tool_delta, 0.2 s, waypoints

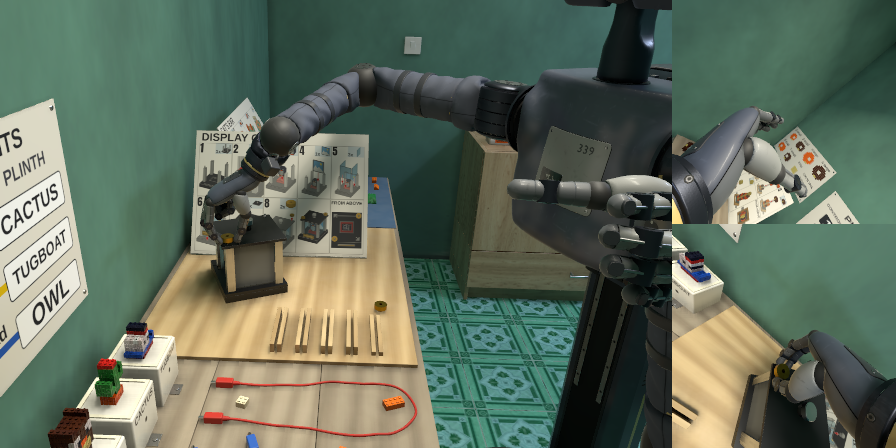R -199 456 972, 1 100 1, -99 1 -12, 18, tips 15 31 124, 23 64 125, 6 64 125, -10 42 56, -22 42 51. L 155 127 336, -98 -14 -12, -15 21 96, 96, tips 15 12 123, 21 -106 124, 4 -106 125, -13 -107 122, -28 -104 102. Base. Camera 608, 1 40 92, 100 -3 0

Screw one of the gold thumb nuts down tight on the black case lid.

R500500500499500600486t502511497i500496499m501495498r500500501l500500500 L500500500 B500500500
